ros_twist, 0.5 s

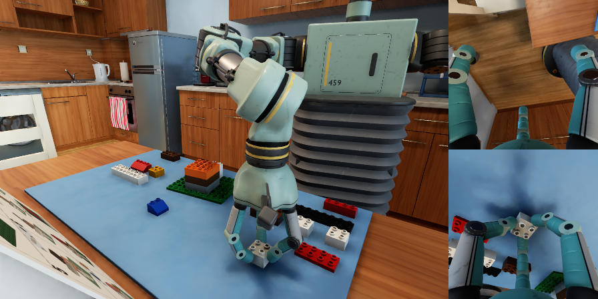R 620 -151 780, 0 0 -100, -30 -95 0, 27, tips 0 -19 144, 20 10 145, -21 10 145. L 496 302 1010, 0 0 -100, 0 -100 0, 142, tips 0 82 147, 71 -41 147, -71 -41 147. Base. Camera 945 -98 1050, -90 -32 -31, -34 94 0

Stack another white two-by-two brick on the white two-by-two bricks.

right_twist: {linear: {x: -0.035, y: -0.023, z: 0.062}, angular: {x: 0.00, y: 0.00, z: 0.28}}
right_gripper: {position: 0.012}
right_thumb: {thumb_x: 0.000, thumb_y: 0.000, thumb_z: 0.000}
right_index: {index_x: -0.002, index_y: 0.002, index_z: 0.001}
right_middle: {middle_x: 0.002, middle_y: 0.002, middle_z: 0.001}
left_twist: {linear: {x: 0.000, y: 0.000, z: 0.000}, angular: {x: 0.00, y: 0.00, z: 0.00}}
left_gripper: {position: 0.142}
left_thumb: {thumb_x: 0.000, thumb_y: 0.000, thumb_z: 0.000}
left_index: {index_x: 0.000, index_y: 0.000, index_z: 0.000}
left_middle: {middle_x: 0.000, middle_y: 0.000, middle_z: 0.000}
cmd_vel: {linear: {x: 0.000, y: 0.000}, angular: {z: 0.000}}
